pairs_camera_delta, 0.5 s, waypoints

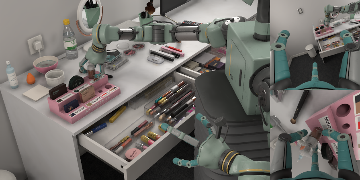R -194 -88 1705, -27 58 77, -24 73 -64, 48, tips 0 -32 146, 27 16 146, -28 16 146. L 130 127 1056, -65 -32 69, 70 -59 40, 142, tips 0 82 147, 71 -41 147, -71 -41 147. Base. Camera 953, -6 -83 -55

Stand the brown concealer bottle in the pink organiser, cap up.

R: position x=+23 y=-52 z=-47 rotation rx=+0.0 ry=+0.4 rz=+0.3 grip=+5 thumb thumb_x=+0 thumb_y=-2 thumb_z=+0 index index_x=+2 index_y=+2 index_z=+0 middle middle_x=-2 middle_y=+1 middle_z=+0 | L: position x=+0 y=+0 z=+0 rotation rx=-0.1 ry=+0.0 rz=+0.0 | base forward=+0 left=+0 turn_left=+0.0
